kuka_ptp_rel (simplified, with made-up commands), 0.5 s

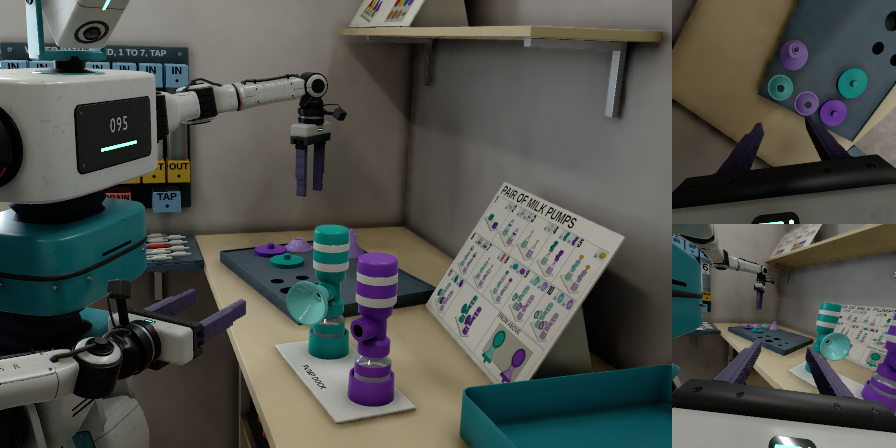R joints 3 50 -52 124 -40 22 -110, 286 31 123, 19 98 1, 98 -19 0, 83. L joints 95 100 -85 59 84 -98 -53, 223 763 164, 0 0 -100, -19 -98 0, 78. Torso joints 379. Base. Camera 727 -951 529, -24 94 -25, 97 25 3

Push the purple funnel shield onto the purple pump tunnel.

R: PTP_REL {A1 0.38, A2 -0.12, A3 -0.26, A4 -0.18, A5 -0.10, A6 -0.10, A7 0.28}
L: PTP_REL {A1 -0.15, A2 -0.66, A3 -0.27, A4 -0.75, A5 0.16, A6 0.27, A7 -0.06}
SET_base({forward -45.8, left 4.2, turn_left -11.46})
